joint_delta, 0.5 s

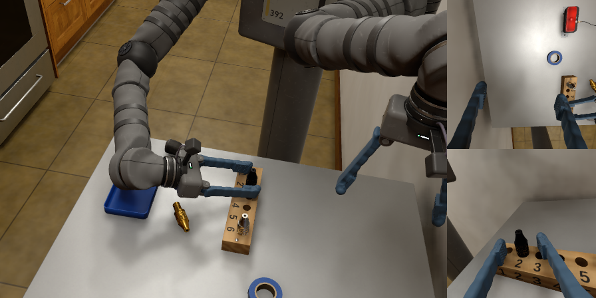R joints 56 14 -65 60 -86 109 -129, 463 71 57, -62 74 -26, 77 64 -1, 56. L joints 92 -23 63 77 24 161 62, 589 340 281, 0 0 -100, 11 -99 0, 124. Camera 1099 304 759, -67 -31 -68, -48 88 7

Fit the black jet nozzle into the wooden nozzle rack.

R533534512527512532518500
